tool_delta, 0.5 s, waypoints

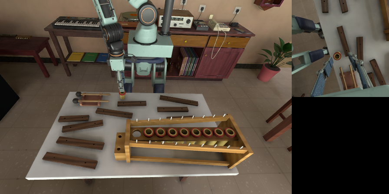R -104 506 599, 7 100 0, 4 0 -100, 60. Base. Camera 1376, 4 71 71, 100 -5 0

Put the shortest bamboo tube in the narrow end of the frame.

R490479529501500500500 B500500500
